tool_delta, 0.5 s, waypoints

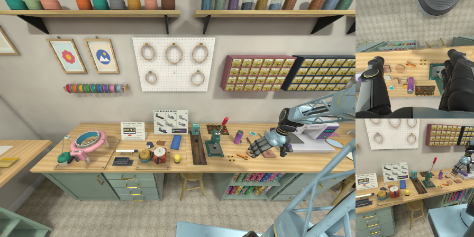R 567 617 477, 0 100 0, -99 0 12, 152, tips 0 -92 176, 30 90 178, 0 90 178, -30 90 178. Base. Camera 966, 0 59 81, 100 0 0

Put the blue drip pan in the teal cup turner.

R493522500501499502489t500511500i500489500m500489500r500489500
